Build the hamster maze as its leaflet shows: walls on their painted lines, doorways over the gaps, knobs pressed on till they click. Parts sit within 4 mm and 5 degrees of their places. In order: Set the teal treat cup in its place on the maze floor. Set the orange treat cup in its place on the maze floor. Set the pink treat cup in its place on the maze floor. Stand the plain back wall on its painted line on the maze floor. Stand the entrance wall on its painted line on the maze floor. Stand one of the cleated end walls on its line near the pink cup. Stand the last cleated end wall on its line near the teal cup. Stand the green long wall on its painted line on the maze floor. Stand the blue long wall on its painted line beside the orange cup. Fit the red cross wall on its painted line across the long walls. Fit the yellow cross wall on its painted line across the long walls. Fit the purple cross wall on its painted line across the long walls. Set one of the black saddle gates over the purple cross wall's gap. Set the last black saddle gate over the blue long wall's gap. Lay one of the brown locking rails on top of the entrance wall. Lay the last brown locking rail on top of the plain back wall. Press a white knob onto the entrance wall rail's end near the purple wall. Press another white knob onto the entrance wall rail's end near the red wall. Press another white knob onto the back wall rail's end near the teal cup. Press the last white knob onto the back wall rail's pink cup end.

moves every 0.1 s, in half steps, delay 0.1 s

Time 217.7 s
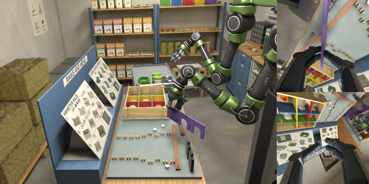C524 R559618649437551442548466419012t500485645i512514646m488514647e636640611 L543655531498598521418510444000t500508644i512492646m488492646e628640491

L401498541497428500500
L401498541499428499500
L403498542500428500500
L404496541500430500500t500469479i500528483
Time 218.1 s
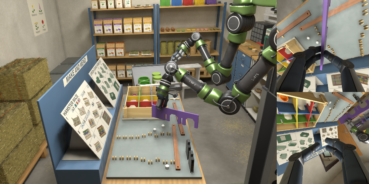C524 R559618649437551442547466419012t500485645i512514646m488514647e636640611 L523656539490598517454510412000t500508644i512492646m488492646e607630505

L410496538500436500500
L420498532499442499500
L441504522499456499500
L461508514500470500500
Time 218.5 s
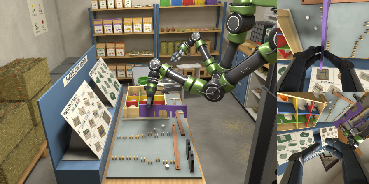C524 R559618649437551442547466419012t500485645i512514646m488514647e636640611 L509656545486598512486510401000t500508644i512492646m488492646e594619512

hold
L496502501501494501500
hold
hold
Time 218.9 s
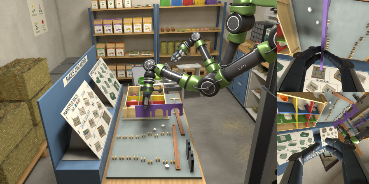C524 R559618649437551442548466419012t500485645i512514646m488514647e636640611 L505657546484598510495510401000t500508644i512492646m488492646e589613515

hold
hold
B500497500
B501491500
B502484500
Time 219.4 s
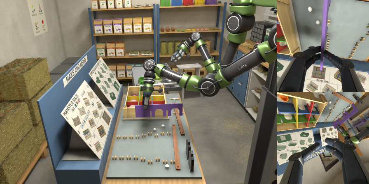C524 R559618650437552442548466419012t500485645i512514646m488514647e636640613 L505657547484598511495510401000t500508644i512492646m488492646e589613517

B503477500
L501498504 B504471500
B504466500
B505461500
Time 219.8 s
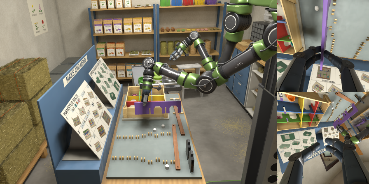C524 R557618662437551442547466419012t500485645i512514646m488514647e634640624 L503657559484598511495510401000t500508644i512492646m488492646e587613528

B506456500
Lt500469480i500528482m500528483 B506451500
B506447500
B507444500
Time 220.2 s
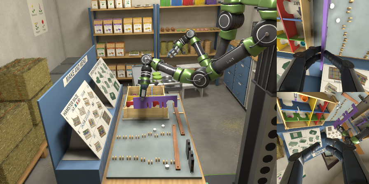C524 R555618680437552442548466419012t500485645i512514646m488514647e632640639 L501657577484598511495510401000t500508644i512492646m488492646e585613543

B508442500
B507440500
B507438500
B508438500
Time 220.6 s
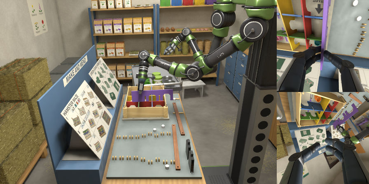C524 R551618709437551442548466419012t500485645i512514646m488514647e628640671 L497657606484598510495510401000t500508644i512492646m488492646e581613574

B508438500
B508439500
B507440500
B507443499
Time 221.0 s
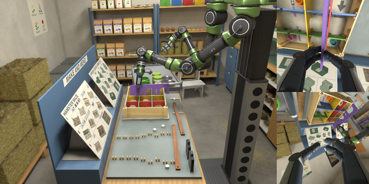C524 R548618732437551442548466419012t500485645i512514646m488514647e625640690 L494657629484598510495510401000t500508644i512492646m488492646e578613594

B507446499
B507449500
B506453500
B505458500
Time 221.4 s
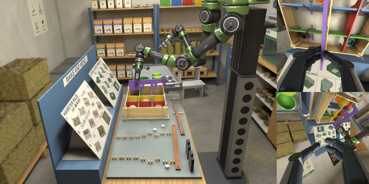C524 R545618755437551442548466419012t500485645i512514646m488514647e622640714 L490657652484598510495510401000t500508644i512492646m488492646e575613618

B504463500
B504469500
B503475500
B502481500
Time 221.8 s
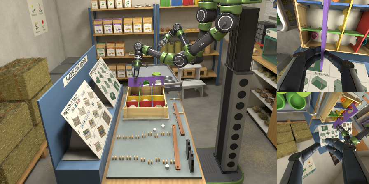C524 R543618772437551442547466419012t500485645i512514646m488514647e619640733 L488657669484598510495510401000t500508644i512492646m488492646e572613637

B501487500
hold
Lt500470481i500529482
hold
